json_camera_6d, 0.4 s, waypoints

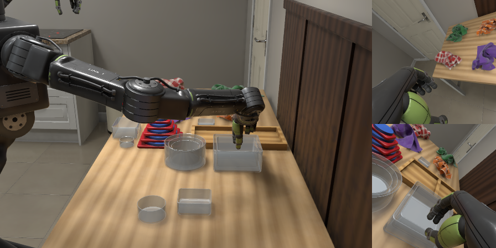R 163 58 1203, 1 86 50, 7 -50 86, 14, tips 15 33 124, 24 62 125, 6 62 125, -10 42 59, -22 41 54. L -482 -465 1582, 0 93 36, -78 23 -58, 55, tips 15 -12 124, 21 -82 126, 4 -82 125, -12 -83 122, -27 -84 109. Base. Camera 591, 0 -93 -37
{"right": {"position": [0.163, 0.058, 1.203], "rotation": [-0.997, -0.031, 0.066, 0.073, -0.501, 0.862], "gripper": 0.014, "thumb": [0.015, 0.033, 0.124], "index": [0.024, 0.062, 0.125], "middle": [0.006, 0.062, 0.125], "ring": [-0.010, 0.042, 0.059], "little": [-0.022, 0.041, 0.054]}, "left": {"position": [-0.482, -0.465, 1.582], "rotation": [0.628, 0.282, -0.725, -0.778, 0.230, -0.584], "gripper": 0.055, "thumb": [0.015, -0.012, 0.124], "index": [0.021, -0.082, 0.126], "middle": [0.004, -0.082, 0.125], "ring": [-0.012, -0.083, 0.122], "little": [-0.027, -0.084, 0.109]}, "base": [0.000, 0.000, 0.000]}

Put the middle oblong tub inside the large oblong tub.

{"right": {"position": [0.163, 0.047, 1.200], "rotation": [-0.997, -0.031, 0.067, 0.073, -0.502, 0.862], "gripper": 0.014, "thumb": [0.015, 0.032, 0.125], "index": [0.024, 0.061, 0.125], "middle": [0.007, 0.062, 0.125], "ring": [-0.010, 0.041, 0.065], "little": [-0.022, 0.040, 0.058]}, "left": {"position": [-0.482, -0.465, 1.582], "rotation": [0.628, 0.283, -0.725, -0.778, 0.230, -0.584], "gripper": 0.055, "thumb": [0.015, -0.012, 0.124], "index": [0.021, -0.082, 0.126], "middle": [0.004, -0.081, 0.125], "ring": [-0.012, -0.083, 0.122], "little": [-0.028, -0.085, 0.109]}, "base": [0.000, 0.000, 0.000]}
